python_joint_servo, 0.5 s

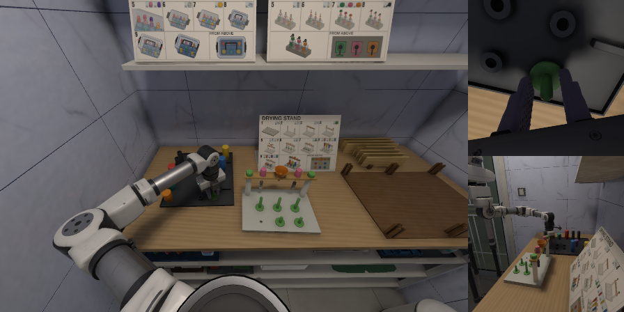R joints -67 84 94 110 97 89 106, 698 89 39, 0 0 -100, 50 -87 0, 29. Torso joints 635. Base. Camera 255 -1 636, 76 -1 -65, -1 -100 0
arm.servo_j([-1.162, 1.462, 1.633, 1.926, 1.695, 1.549, 1.852])
arm.gripper.move(0.029)
torso.move(0.635)
base.move(0.000, 0.000, 0.000)

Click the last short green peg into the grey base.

arm.gripper.move(0.000)
